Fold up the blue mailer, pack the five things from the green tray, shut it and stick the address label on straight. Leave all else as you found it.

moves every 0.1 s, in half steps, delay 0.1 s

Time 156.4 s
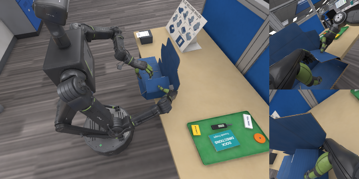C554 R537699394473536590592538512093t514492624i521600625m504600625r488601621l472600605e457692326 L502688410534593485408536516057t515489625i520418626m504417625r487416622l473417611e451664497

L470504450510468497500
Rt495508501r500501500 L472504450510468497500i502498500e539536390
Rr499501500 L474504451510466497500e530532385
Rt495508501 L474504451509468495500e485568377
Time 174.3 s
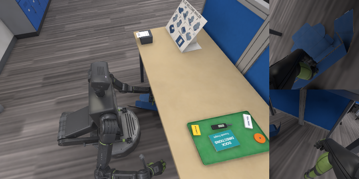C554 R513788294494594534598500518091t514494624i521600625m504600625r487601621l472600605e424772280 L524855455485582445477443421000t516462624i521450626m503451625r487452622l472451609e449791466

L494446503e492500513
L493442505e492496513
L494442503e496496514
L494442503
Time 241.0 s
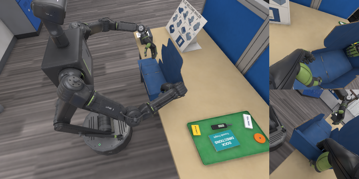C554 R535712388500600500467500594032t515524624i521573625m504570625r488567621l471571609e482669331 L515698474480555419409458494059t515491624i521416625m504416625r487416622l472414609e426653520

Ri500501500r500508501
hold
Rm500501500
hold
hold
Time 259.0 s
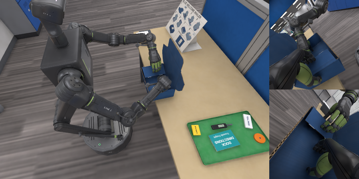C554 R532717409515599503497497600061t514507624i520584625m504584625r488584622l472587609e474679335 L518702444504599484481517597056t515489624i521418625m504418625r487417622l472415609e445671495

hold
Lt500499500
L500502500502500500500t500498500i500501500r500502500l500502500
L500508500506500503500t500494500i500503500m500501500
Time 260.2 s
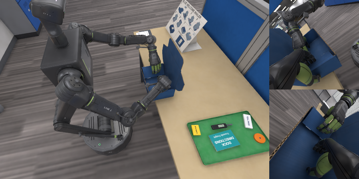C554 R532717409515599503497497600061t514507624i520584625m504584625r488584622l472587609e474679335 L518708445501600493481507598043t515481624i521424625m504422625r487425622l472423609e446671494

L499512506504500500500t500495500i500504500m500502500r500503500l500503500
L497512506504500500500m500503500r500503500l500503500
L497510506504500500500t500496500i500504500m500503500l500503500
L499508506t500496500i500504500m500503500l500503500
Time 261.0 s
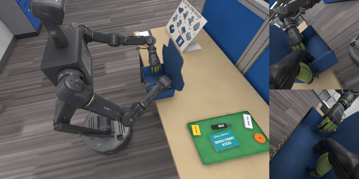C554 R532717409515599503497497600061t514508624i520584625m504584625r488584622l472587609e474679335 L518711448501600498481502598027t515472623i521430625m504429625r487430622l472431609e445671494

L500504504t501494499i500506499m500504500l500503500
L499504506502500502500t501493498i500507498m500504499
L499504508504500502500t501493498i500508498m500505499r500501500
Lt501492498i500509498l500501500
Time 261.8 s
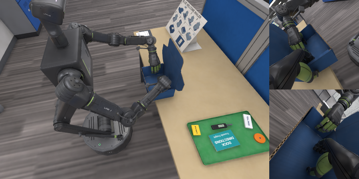C554 R532717409515599503497497600061t514508624i520584625m504584625r488584622l472587609e474679335 L517711448500600500481501598021t516467623i521431625m504431625r487431621l473434610e446671494

L499504506t501488496r500503499
Lt501487496i500512498m501506499
L499502506t501486495i500512497m501507498
L499500506t501485495i500513497
L499500506t501484494
L499498506t501483494i499514496m500507498
Lt502482494m500508498
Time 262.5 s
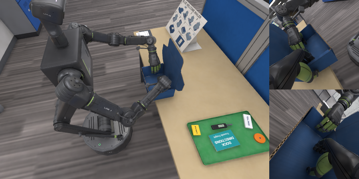C554 R532717409514599503497497600061t515508624i520584625m504584625r488584622l472587609e474679335 L517711448500600500481500598020t515467623i521432625m504431625r487432621l473434610e446671494

Lt502481493i499515496
L499498506
Lt502479492i500516495m500509497r501503499
hold
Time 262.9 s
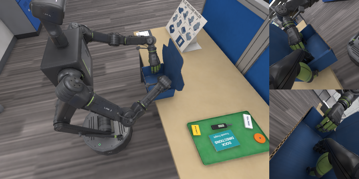C554 R532717409514599503497497600061t515508624i520584625m504584625r488584622l472587609e474679335 L517711448500600500481500598019t515466623i520432625m504431625r487432621l473434610e446671495

Lt502478490i500518494m500510496
Lt502477490r500504499
Lt502476489i499518494
hold
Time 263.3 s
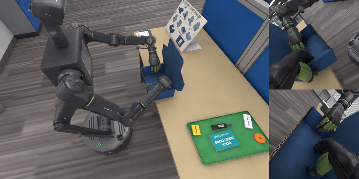C554 R532717409514599503497498600061t515508624i520584625m504584625r488584622l472587609e474679335 L517711449500600500481500598017t515465622i521433625m504432625r488433621l473434610e446671495

Lt503473488i499521494m501512497l500502500
L500496502
Lt504472487i500521493m501512496r500504500l500503500
L500494502t504470486i500521493m500512496l500503500
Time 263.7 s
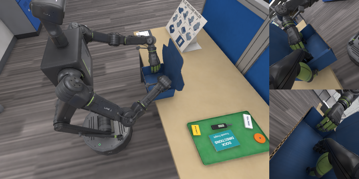C554 R532717409514599503497498600061t515507624i520584625m504584625r488584622l472587609e474679335 L517711449500600500481500598011t515463622i521437625m504436624r488436620l473437610e445671495

L500492500
Lt503473486r500503499l500503500
L501490494t503473486i499518493m500508497r500503499l500503500
L501488494
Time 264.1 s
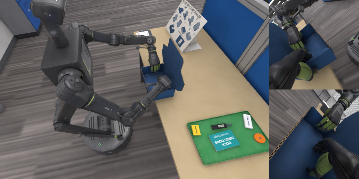C554 R532717409514599503496497600062t515507624i520583625m504584625r488584622l472587609e474679335 L517711450500600500481500598004t516460622i522441624m504440623r488439620l472440610e445671495

Lt504471485i498518493m501509497l500502500
Lr500501500l501503499
hold
hold
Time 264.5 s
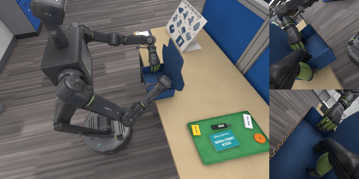C554 R532717409514599504496497600062t515507624i520583625m504584625r488584622l472587609e474679335 L517711449500600500481500598003t516460622i520442625m505441624r488440620l472442609e445671495

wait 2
R487482492
R477444491500502502500
R476428501505514505500i501501500 Lt503470484m500509496r500502500
R473440509511526507500
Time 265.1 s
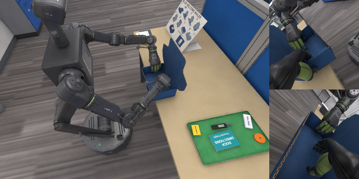C554 R529708409512599504501496600059t515509624i520584625m504584625r488584622l472587609e474678332 L518710449500600500481500598003t516460622i520441625m505441624r488440620l473442609e446670495

R473454511513532510500
R474458513513534510500
R476460513513534510500
R476460513513534510500
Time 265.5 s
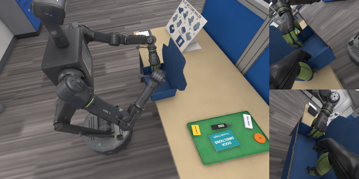C554 R523699412507599511526487596060t515509624i521584625m504584625r488584622l472587609e470681330 L517710449500600500481500598003t516460622i520441625m505441624r487441620l473442609e445670495

R474462513511532511500
R472462515511532509500 Lm500510495r500502500l500501500
R472468519511534507500
R469476524511534505500
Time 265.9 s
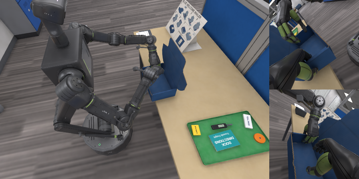C554 R517691416504598518551482584060t515509624i521584625m504584625r488584622l472587609e466685333 L517710449500600500481500598003t516460622i520441625m504441624r487441621l472442609e445670495

R464490534508532499500 Lr501503499
R459502541503534490500e474524531
R456508549501534488500e483516526
R456510551503534488500e491508527
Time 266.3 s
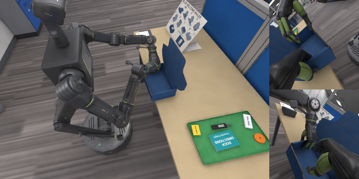C554 R509691425513597520569477568060t515509624i521584625m504584625r488584622l472587609e461690339 L517710449500600500481500598003t516460622i520441625m504442624r488442621l472442609e446671495

R456512551504534486500e494506536
R458512549504534486500e484512548
R460512548503532488500e470516563
R463514542501530490500e465516560
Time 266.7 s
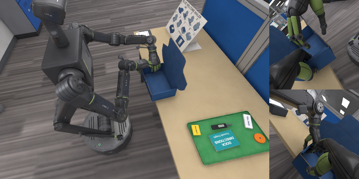C554 R501695436526595517582469548060t515509624i521585625m504584625r488584622l472587609e457693349 L517710449500600500481500598003t516460622i520441625m504442624r488442621l472442609e446671495

R477520523501518492500 L498502500t502471485
R491526507 L498508498
R500528498 L498512496
R500526496 L498510496
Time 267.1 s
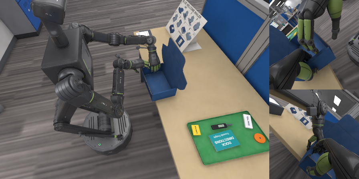C554 R498700439531594515584466541060t515509624i521585625m504584625r488584622l472587609e453695352 L517711449500600500481500598003t516460622i520442625m504442624r488442620l472443609e445671495

R500516498 L498510498l500502499
hold
Ri501498501
Ri501497501
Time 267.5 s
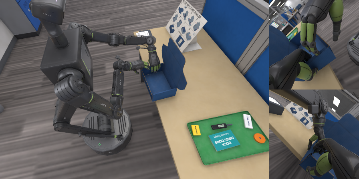C554 R498701440532593516584464541061t515509624i521586625m504584625r488584622l472587609e452695352 L517712449500600500481500598003t515460622i520442625m504442624r488442620l472443609e445671495

hold
Ri501496500
L500500498500500500500
hold
Ri500495500 L500500498
hold
L500498498
hold
Ri500495501
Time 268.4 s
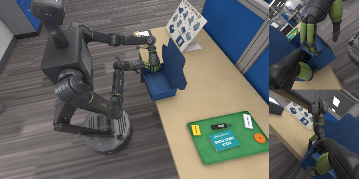C554 R498701440532593516584464541060t515509624i521585626m504584625r488584622l472587609e452695352 L517711449500600500481500598003t516460622i521441625m505442624r488442620l472443609e445671495

Li500517493m501511495r500503499l501501500
Ri500494501
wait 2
L498498498
Ri501494500
Lt500483493i499509497m500506497r500502499
R498512496i500495499 Lt500498500i500501500m500501500r500501500l500501500
R498514496i500495499 L498500498t500501500i500499500m500499500r500499500l500499500
L498506498
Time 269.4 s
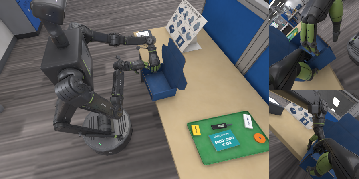C554 R498701440533593517584463541060t515509624i521585625m504584625r488584622l472587609e452695351 L518711449500600500481500598006t516462623i522440625m505441624r488442621l473443609e445671495

R498514496i500494500 L498508498
Ri500493500
hold
L498500500t500498499
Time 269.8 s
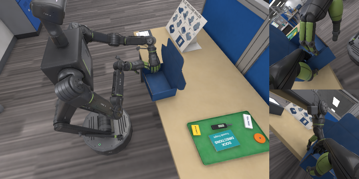C554 R498701440533593517583463541060t515509624i521586625m504584625r488584622l472587609e452695351 L517712449500600500481500598007t516463623i522440625m505441624r488441621l473442609e445671495

Ri500492501
hold
Lt500502501i499501500m499498501r500503501
Ri500492500 Lt500498500i499503499m499500500
Lt501493498i499505498m499501500
Ri500491500 Li500505498
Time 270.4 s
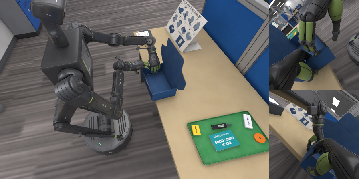C554 R498701440533593517583463541060t515509624i521585625m504584625r488584622l472587609e452695351 L517712449500600500481500598006t516462623i521441625m504440624r488443622l473442609e445671495

Lt500494498i500504499r500502499
Lt500495499
Lt500496499i500503499
Ri500491500 L498498500t500497499i500503499
Ri500490500 Lt500498500i500502500r500501500
Lt500499500
Li500502500
Lt500501500m500499500l500501500
R499512494 Li500501499
R502488480495498507500 Lt500502501i500501500
R505460462493496507500
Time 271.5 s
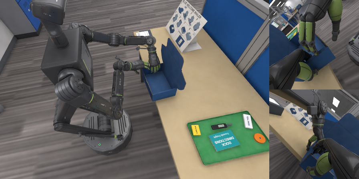C554 R498700438531594516584465542058t515509624i521582626m504584625r488584622l472587609e452695351 L517712449500600500481500598009t515464624i521440625m504440625r487443622l473443609e445671495

R510452437495494507500i500493499 Li500501500
R514462413495492509500i500505500 Lt500497499i500502499m500501500
R516472399493490511500i500508500e526482419 L497492496t501485494i499508497m500504499r500503499
R516476399493488509500i500508500 L498490498t503472487i499515494m501508497r501504498
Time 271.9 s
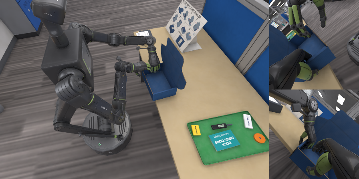C554 R501692421524596514583472548057t515509624i521580625m504584625r488584622l472587609e457692338 L517712449500600500481500598007t515463624i521442625m504441624r487444622l473443609e445671495

R516476399493488509500 L498492502t505464480i499521491m501510496r501506498
R516476401493490511500 L495496505
R516476401495490509500 L495496505500498500500i498521490
R516480401495488509500 Ll500501500
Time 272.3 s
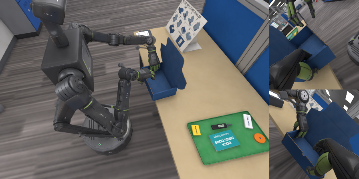C554 R505687399517598511580480556059t515509624i521584625m504584625r488584622l472587609e459686319 L517711450500600500481500598003t517461623i523442625m505443624r488444622l473443609e444671496

R516486401493486509500 Lt503466481r501506497
R518492401493484509500
R518504401493480507500
R518512401493474505500
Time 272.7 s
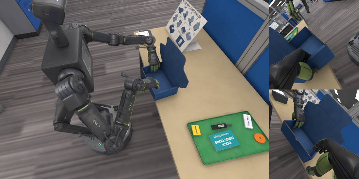C554 R509686377510599508573487567059t515509624i521584625m504584625r488584622l472587609e455676298 L517711450500600500480500598003t516461623i520442625m505443624r488445621l473444609e444671496

R518518401495470505500
R518520403495470505500
R520520404493470505500e468452448
R520520404494470503500e476460463
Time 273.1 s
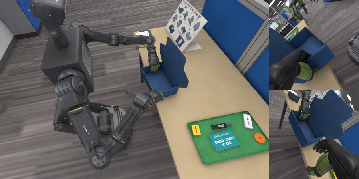C554 R513690356505600505557493582059t515509624i521584625m504584625r488584622l472587609e447663282 L517711450500600500480500598003t516461623i520442625m505443624r488445621l473444609e444671496

R518520403496470503500e483468474
R518520403493470505500
R518520403493470505500
R517518409494470503500
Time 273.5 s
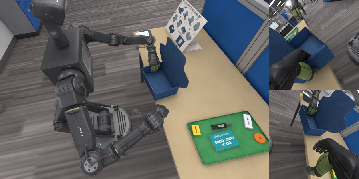C554 R517694334501600502537498593059t515509624i521584625m504584625r488584622l472587609e444657278 L517711450500600500480500598003t516461623i520442625m505443624r488445621l473444609e444671496

R511510443496480502500
R502502482 Lt503467482i499522490m500509496r500504498
hold
hold
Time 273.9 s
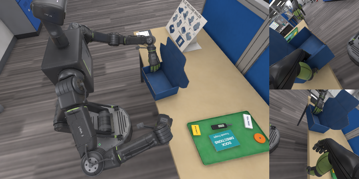C554 R519696326500600501529499596059t515509624i521584625m504584625r488584622l472587609e445657278 L517711450500600500480500598003t517461623i522442625m504443624r488445621l473444609e444671496

hold
hold
L498498502
R498498504
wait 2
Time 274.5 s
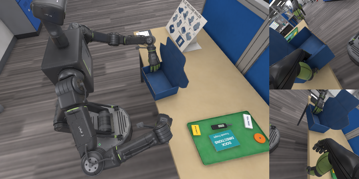C554 R519696327500600500529500596059t515509624i521584625m504584625r488584622l472587609e445657278 L517711450500600500480500598003t517461623i523442625m504444624r488445621l473444609e444671496

hold
Rt500499500i500502500
Rt500489500i500513498m500507499r500503499
Rt500474496i500527493m500518497r499514498l500507497
Rt500463488i500536486m500536489r499528493l499518492
Rt499467484i500532484m500534487r500537487l498528484
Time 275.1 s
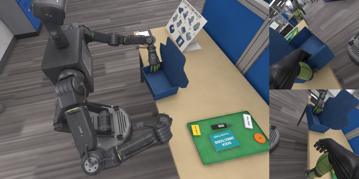C554 R519696327500600500529500596096t515485621i521610619m504603622r487599620l472594607e445657278 L517711450500600500480500598003t517461623i523442625m504444624r488445621l473444609e444671496

Rt499480486i500520488m500527486r501528488l497530477
Rt500491491l498520483 Lt502467482
Rr500509494
Rl500503497
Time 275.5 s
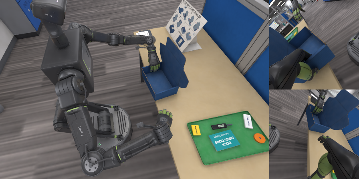C554 R519696327500600500529500596096t515464606i521630607m504630608r488627607l469624585e445657278 L517711450500600500480500598003t517461623i523442625m504444624r488445621l473444609e444671496

B500499501
Rl500501499 B502494504
B504486509
B505478515
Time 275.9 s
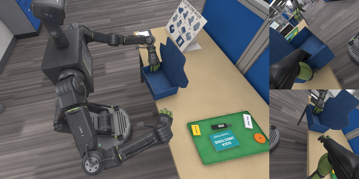C554 R521696327500600500527500596096t515464606i521630607m504630608r488631605l469625583e448657276 L517711450500600499479501598003t517461623i523442625m504443624r488445621l473444609e444671494

Lt501468483i497522489m500509495 B507471520
B510465524
B512459528
B513454532
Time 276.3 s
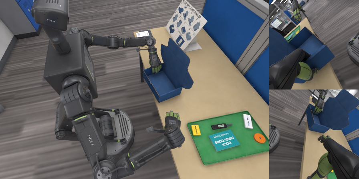C554 R532696321500600500521500598096t515464606i521630607m504630608r488631605l469625583e464657266 L520711444500600500472500596003t515461623i519442625m503444624r488445621l473444609e444671483

B514449536
L498498500502500500500 B515445539
B517443541
B518440542
